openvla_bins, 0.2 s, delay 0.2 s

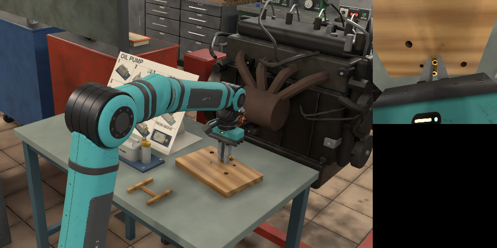R 125 116 1430, -4 90 43, -77 -30 56, 12. Camera 1583, 4 -91 -42

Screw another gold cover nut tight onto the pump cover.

125 109 119 128 117 123 1
